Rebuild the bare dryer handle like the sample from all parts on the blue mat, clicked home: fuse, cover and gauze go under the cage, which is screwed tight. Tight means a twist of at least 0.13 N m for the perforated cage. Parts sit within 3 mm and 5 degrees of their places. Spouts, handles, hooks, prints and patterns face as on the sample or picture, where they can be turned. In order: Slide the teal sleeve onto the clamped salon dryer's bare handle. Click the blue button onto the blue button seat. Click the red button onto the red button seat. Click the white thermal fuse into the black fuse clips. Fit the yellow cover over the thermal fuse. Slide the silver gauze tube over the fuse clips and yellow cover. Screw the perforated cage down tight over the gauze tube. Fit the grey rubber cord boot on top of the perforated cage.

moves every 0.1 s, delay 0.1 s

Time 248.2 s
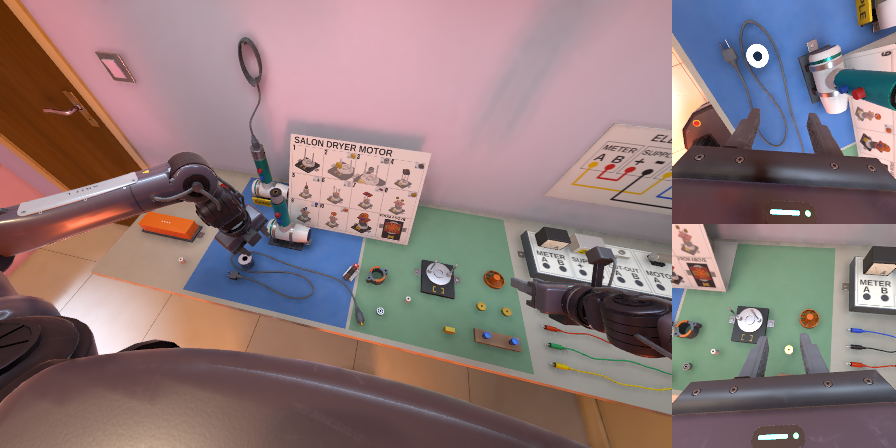C554 R606634307502579562600500497039e624518222 L444647339504598521559481578059e382564283

L480518504494484498500
L481518505495483499500
L482518505495483500500
L482519504495483500500
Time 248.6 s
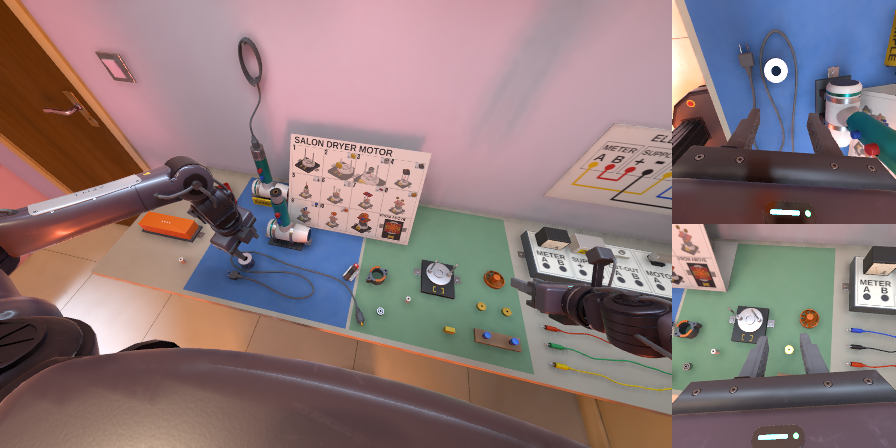C554 R606634307502579562600500497039e624518222 L436655341503599513537487592059e383566283

L483520504495484500500
L485521504495484500500
L487523503495483500500
L491523502496485500500
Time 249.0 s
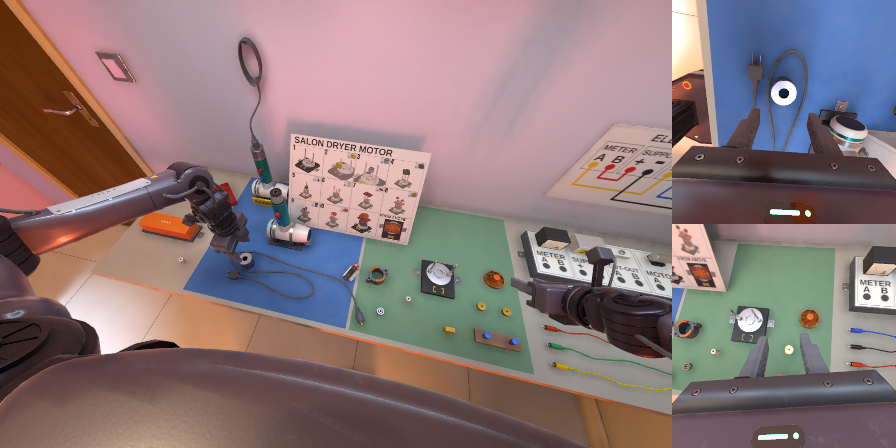C554 R606634307502579562600500497039e624518222 L428665343501600505512495599059e385569286

L496520500497490501500
L498513498498495501500
L499505498
L500500499
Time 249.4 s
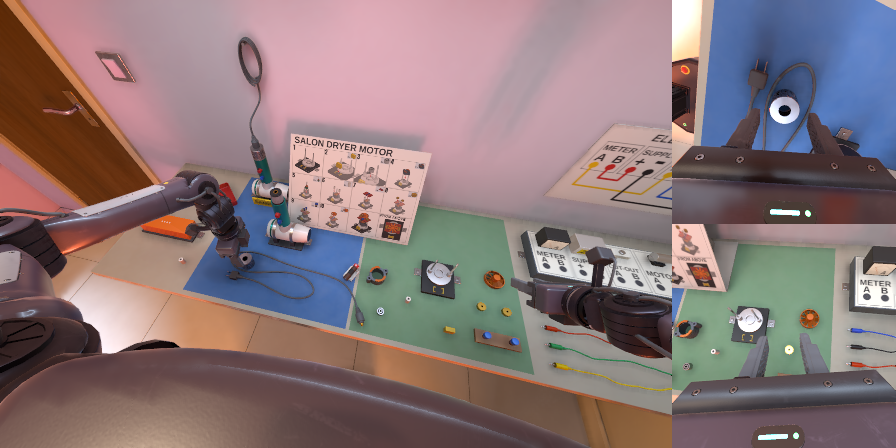C554 R606634307502579562600500497039e624518221 L426673344500600499496501600059e388574288

hold
hold
L501507500501499500500
L501514501
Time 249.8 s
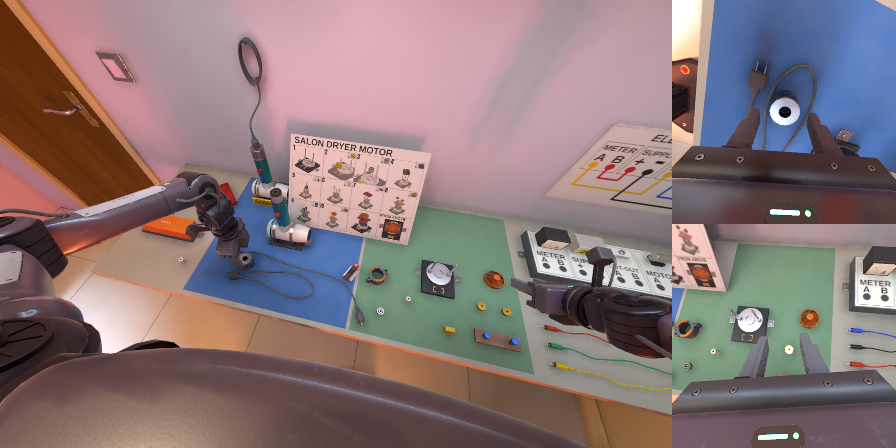C554 R606634307502579562600500497039e624518222 L426674344500600499496501600059e388574288

L500516500e505504504
L500515499
L500512500
L500510499
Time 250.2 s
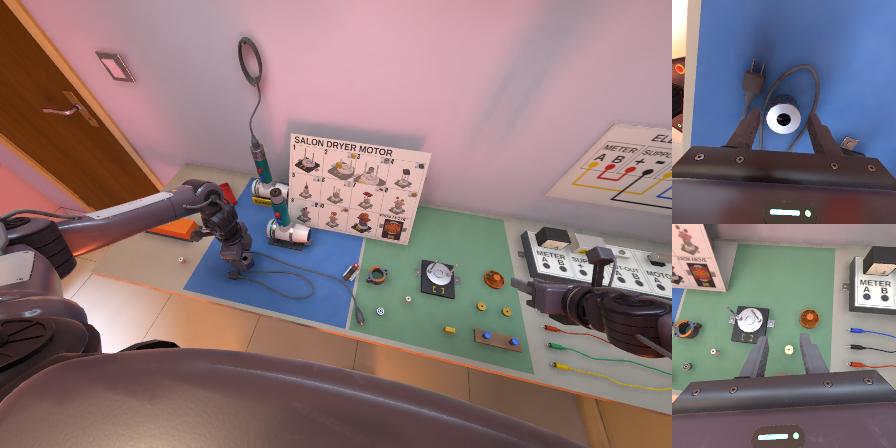C554 R606634307502579562600500497039e624518222 L426680344500600500495500600059e390576289

L499506499
L500502499
hold
L500499499501500499480
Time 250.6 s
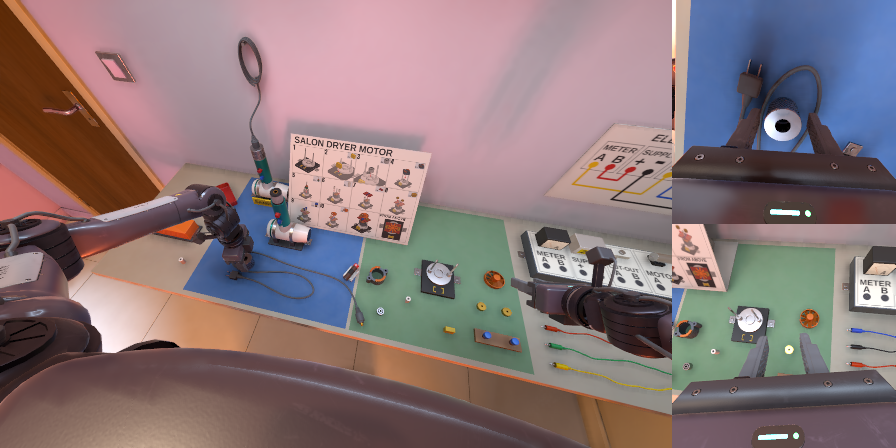C554 R606634307502579562600500497039e624518222 L426683344500600500495500600059e391577290

hold
L500499498500500500500
hold
hold
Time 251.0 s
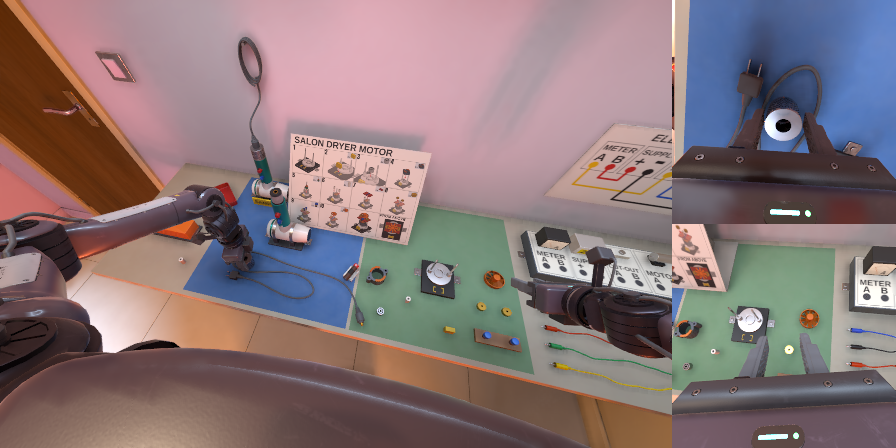C554 R606634307502579562600500497039e624518222 L426683344500600501495499600042e391577289

hold
L500500500500500500496
hold
hold
hold
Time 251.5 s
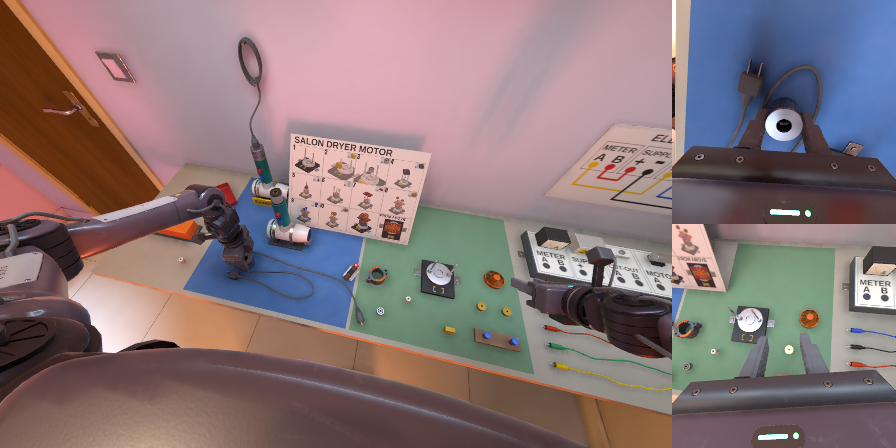C554 R606634307502579562600500497039e624518222 L426683344500600500495500600042e391577290

L499489499500499500500
L499479499500497500500
L500473500500491500500
L502472500500484500500
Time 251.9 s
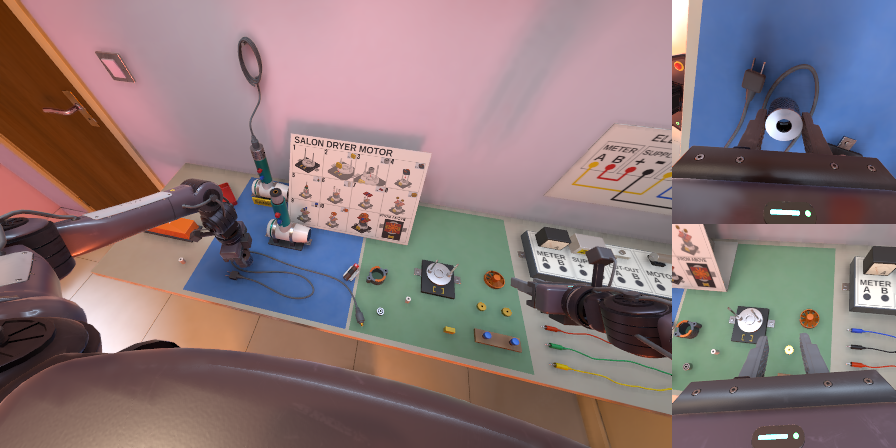C554 R606634307502579562600500497039e624518221 L426678344500600500491500600042e390575289

L504472502500482500500
L505472503500482500500
L506473504500482500500
L507473505500481500500
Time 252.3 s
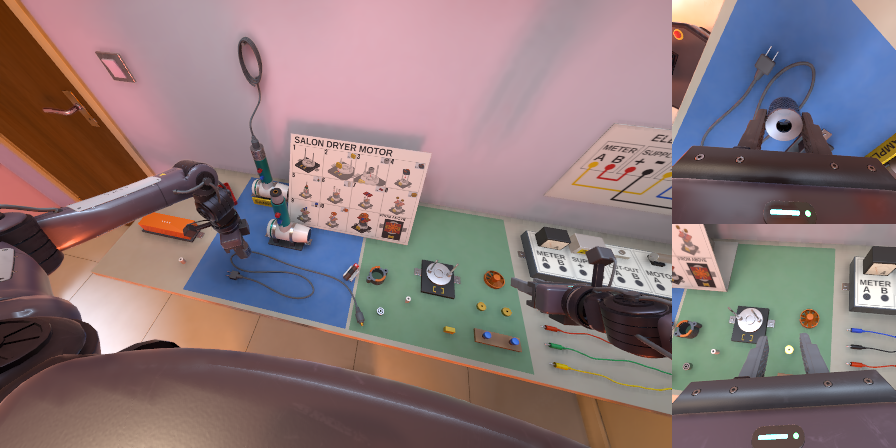C554 R606634307502579562600500497039e624518222 L428665346500600501465499594042e388572288

L508474506500482500500e504491509
L509474506500482500500e505486512
L509474506500482500500e505485512
L510475506500482500500e506484513
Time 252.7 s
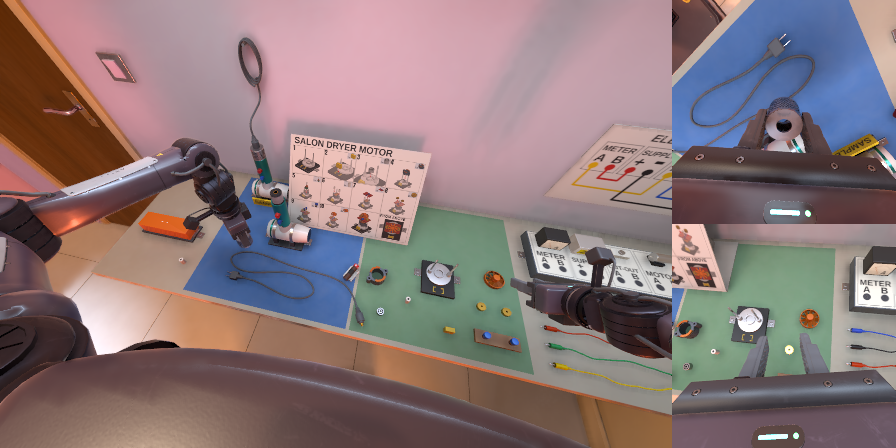C554 R606634307502579562600500497039e624518222 L431654349500600501440499580042e389568291

L510475507500482500500e507485513
L510475508500481499500e508485513
L510475508500481499500e508485512
L510475508500482500500e509484512
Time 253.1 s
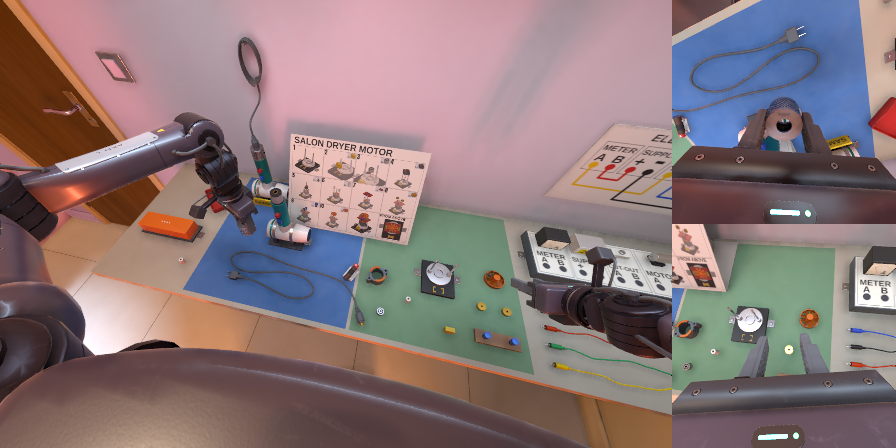C554 R606634307502579562600500497039e624518222 L436643352500600501420500560042e391561296

L511476508500482500500e511480514
L511476508500482500500e511478513
Re501502499 L511476508500482500500e513479512
L512476509500482500500e514479512
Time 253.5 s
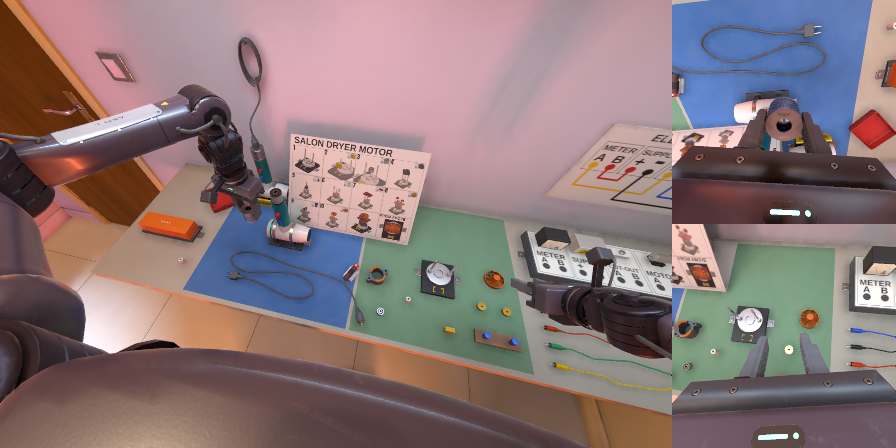C554 R606634307502579562600500497039e624518221 L441633357500600501406500535042e394552300

L512477509500482500500e514479511
L512477510500481500500e517480512
L513478510500481500500e517483511
L514479510500482500500e519482511
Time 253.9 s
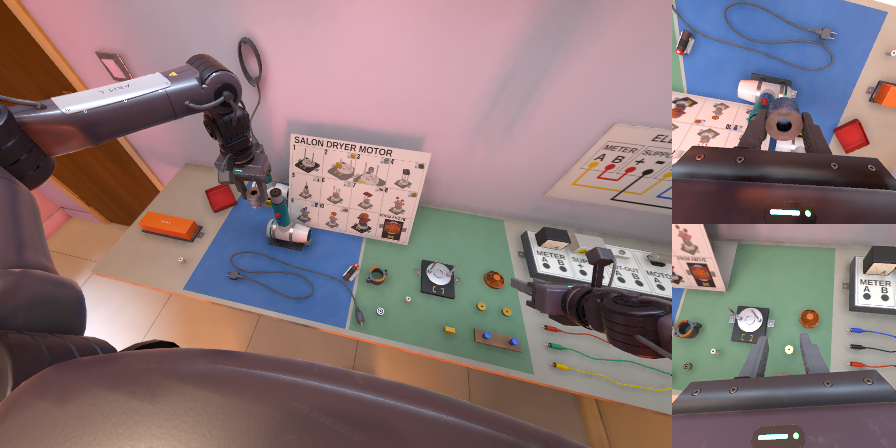C554 R606634307502579562600500497039e624518221 L446623361500600500400500507042e399543305

L515481511500482500500e521483511
L516483513500482500500e523484511
L516493512500482500500e524487511
L514505510501483500500e521491509
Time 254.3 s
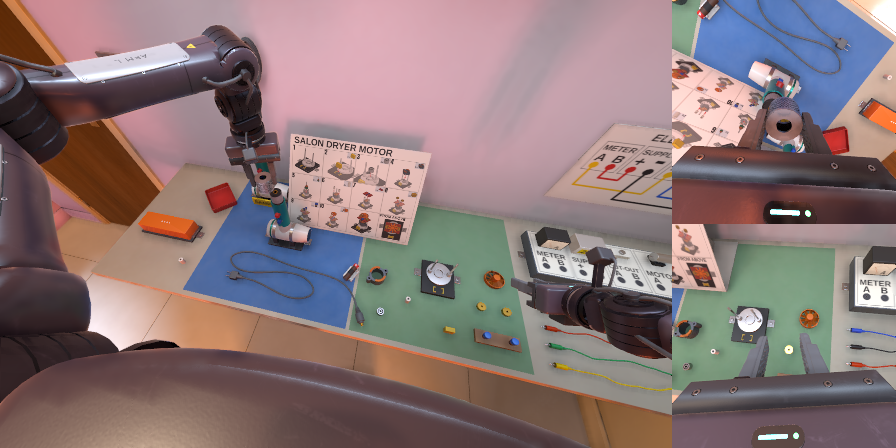C554 R606634307502579562600500497039e624518221 L453616367500600500402500480042e408536309

L508513506501486500500e515497507
L502515502501491499500e508503505
L498510499500495499500
hold
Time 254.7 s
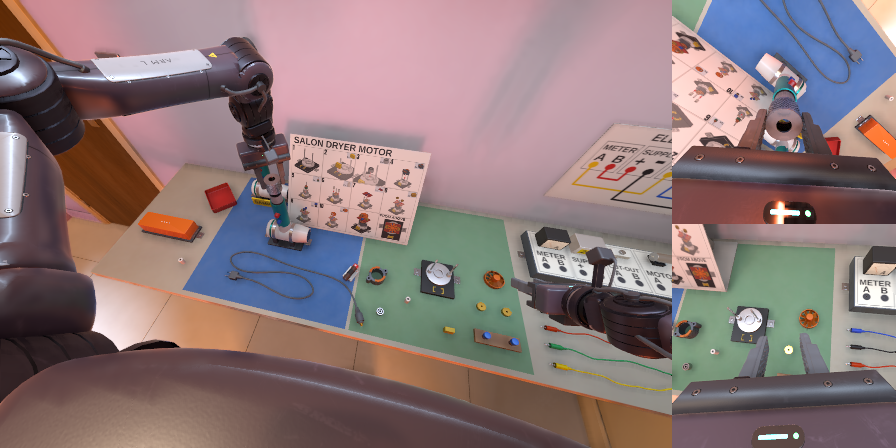C554 R606634307502579562600500497039e624518221 L456621369500600500408500462042e413534312

hold
hold
L500503500
L500506500500500501500
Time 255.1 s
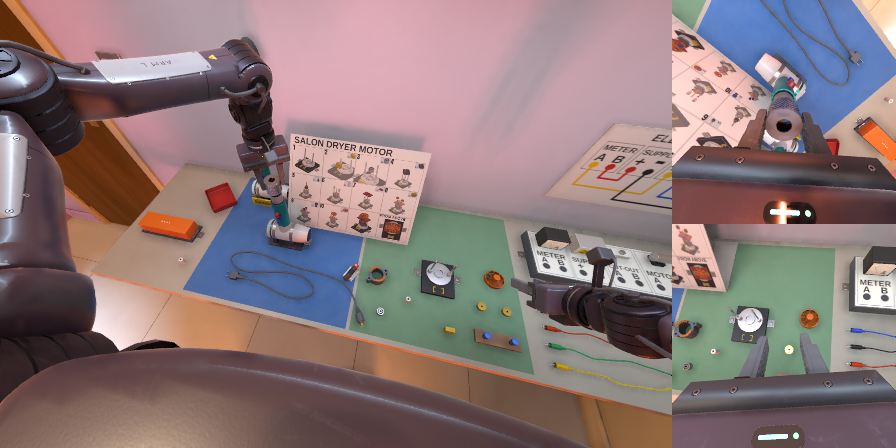C554 R606634307502579562600500497039e624518221 L456621370500600500408500461042e413534312

L500508500
L499508499
hold
L499500498
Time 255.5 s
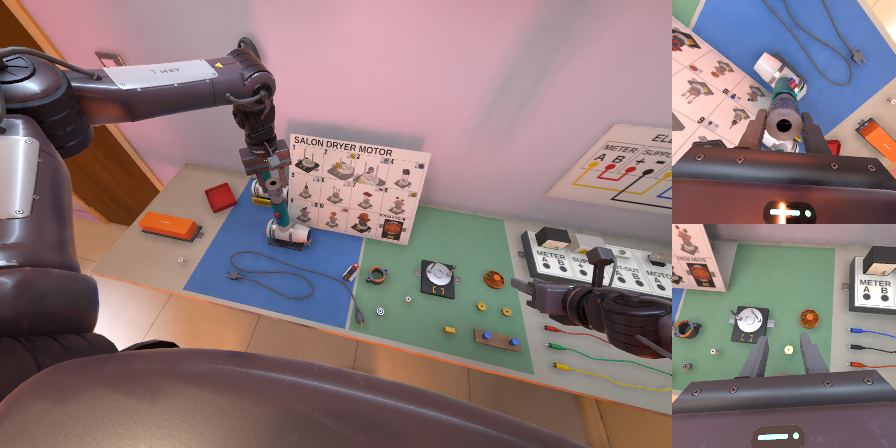C554 R606634307502579562600500497039e624518221 L456625370499600500408499461042e414536312

hold
hold
L499505499
L499511499
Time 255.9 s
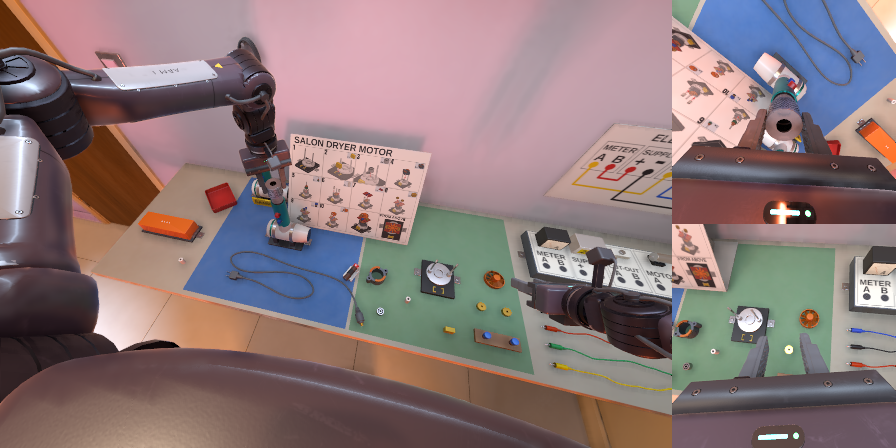C554 R606634307502579562600500497039e624518221 L456625370499600500408499461042e414536313

L499513499
L499512499
L499509499
L499507499
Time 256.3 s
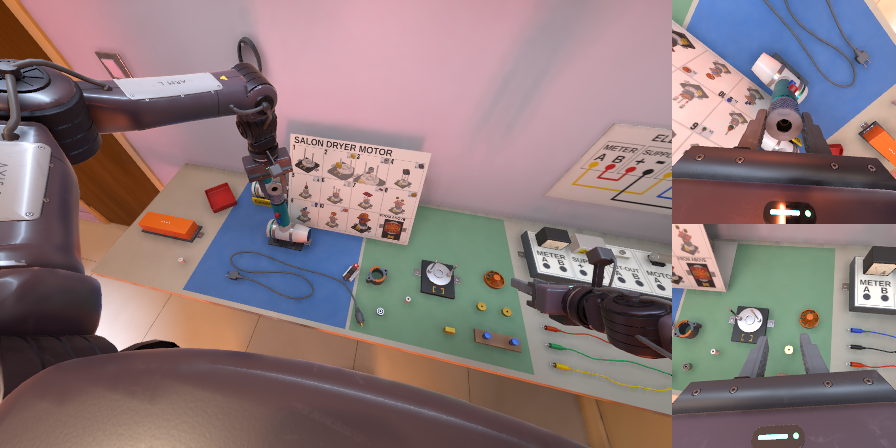C554 R606634307502579562600500497039e624518221 L456631370499600500408499461042e414538313

hold
hold
hold
L499504499500517500500
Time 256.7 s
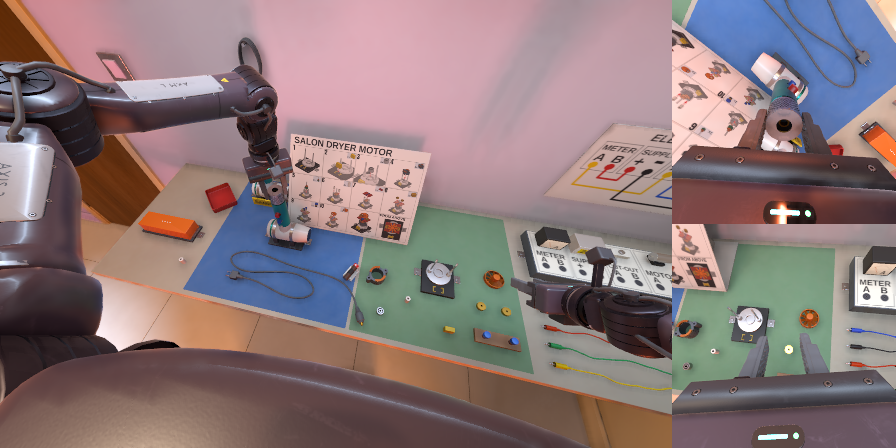C554 R606634307502579562600500497039e624518222 L456631370499600500408499461042e415539314

L499504499500534500500e506495502
L499504499499544500500e508491502
L499504499499550500500
L499504499500553501500
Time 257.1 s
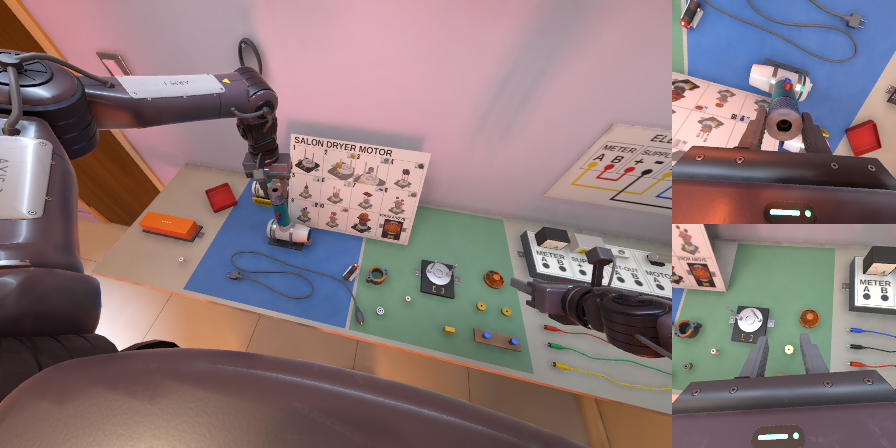C554 R606634307502579562600500497039e624519222 L456632371499600500401499512042e415536314

L499504499500553501500
L499504499499552500500
L499504499499553500500e504502502
L499504499500553500500e502504502
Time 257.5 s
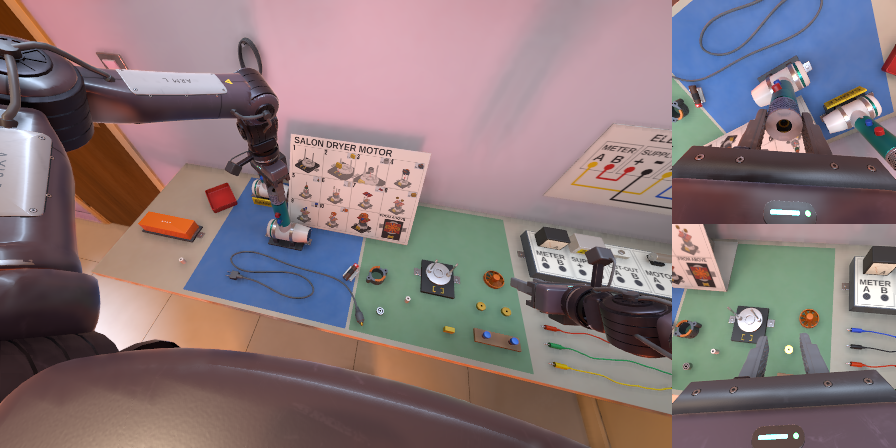C554 R606634307502579562600500497039e624518222 L456632370499600500439500579042e417533314

L499503499500552500500e502505502
L499503499500553500500
L499503499500553500500e503503502
L499503499499553500500
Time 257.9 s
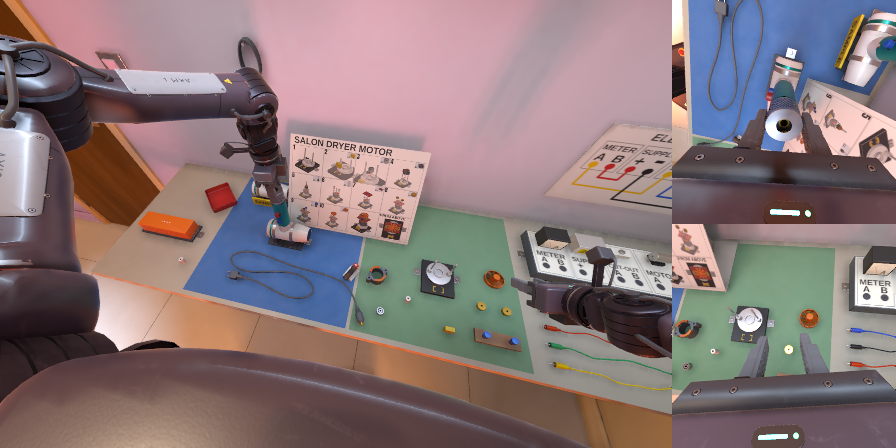C554 R606634307502579562600500497039e624518222 L456631370499600500514500599042e417533314

L499503499499552500500e502504502
L499503500500552500500
L499503500500553500500e503503502
L499503500500553501500
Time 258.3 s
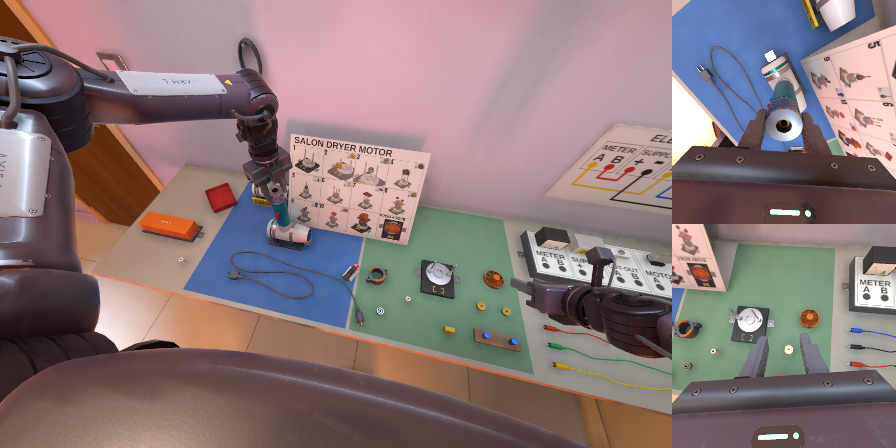C554 R606634307502579562600500497039e624518222 L456632370499600500580500560042e417534314

L499503500499553501500e503504502
L499503500499553500500
L499502500500553500500e501502501
L499502500500553500500e501503501
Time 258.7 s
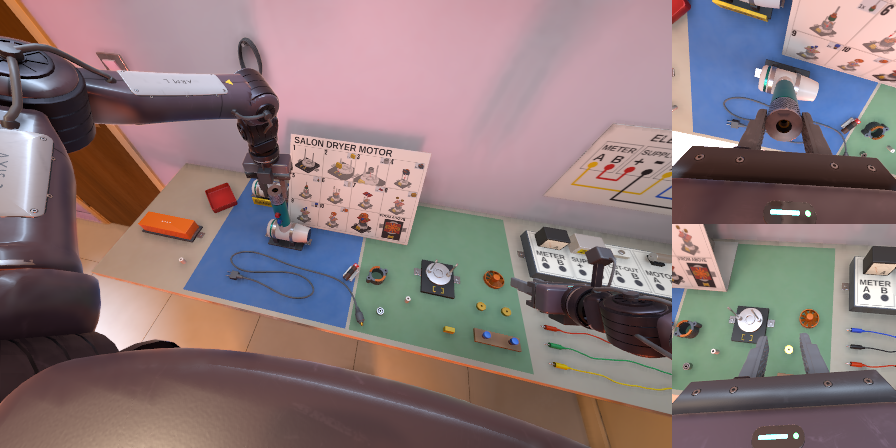C554 R606634307502579562600500497039e624518222 L456632370499600500599501485042e417534314

L499502500500552500500
L500502500500553500500e504501502
L500502500500553500500
L500502500499552500500e503504502
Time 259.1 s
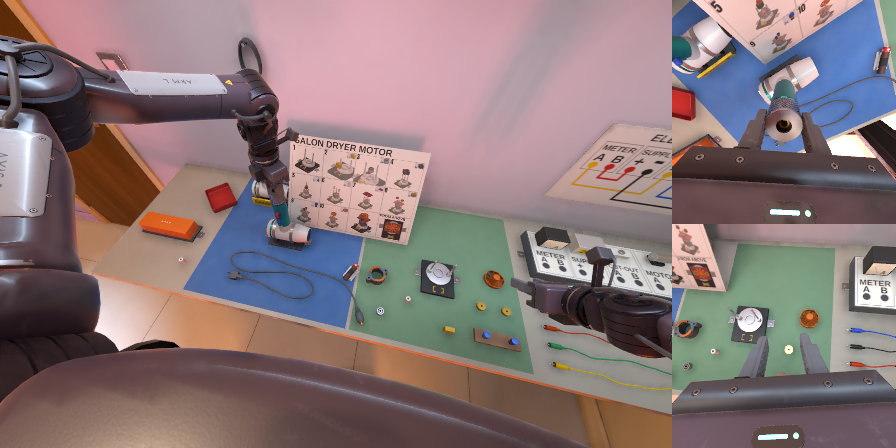C554 R606634307502579562600500497039e624518222 L456632370499600500559501419042e417534314

L500502499499553500500
L500502499500553500500e501503501
L500502499500552500500
L500502499499547500500
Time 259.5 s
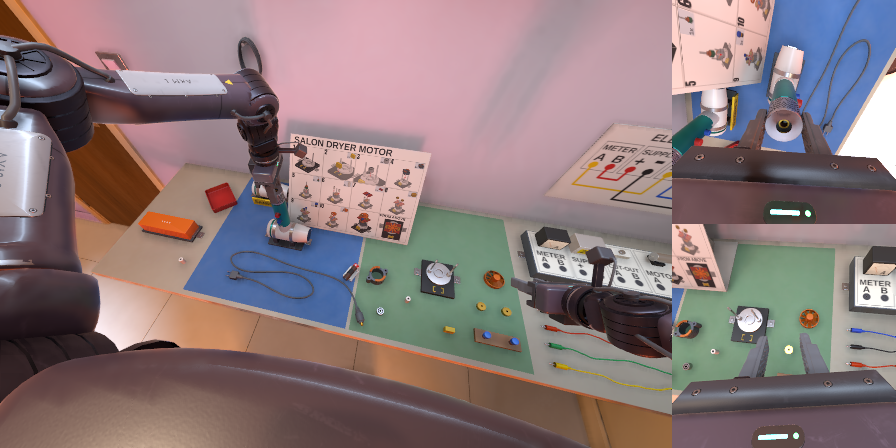C554 R606634307502579562600500497039e624518222 L456632370499600501484500401042e417533314

L500502499499540500500
L500502499499524500500
hold
hold
